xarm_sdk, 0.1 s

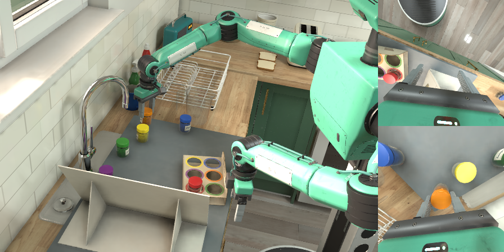R 692 -428 108, 1 0 -100, 77 63 1, 47. L 508 199 164, 1 0 -100, 20 98 0, 90. Base. Camera 935 1099 1071, -23 -81 -55, -97 21 9
right.set_servo_cartesian([692.2, -427.7, 107.8, 179.5, 0.2, 129.3])
right.set_gripper_position(363)
left.set_servo_cartesian([508.2, 198.6, 164.1, 180.0, 0.4, 168.7])
left.set_gripper_position(696)
base.move(0.0, 0.0, 0.0)

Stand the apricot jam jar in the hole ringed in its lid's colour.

right.set_servo_cartesian([648.8, -400.5, 123.6, 179.5, 0.1, 133.6])
right.set_gripper_position(279)
left.set_servo_cartesian([507.5, 198.6, 164.4, 180.0, 0.5, 168.8])
base.move(0.0, 0.2, 0.0)
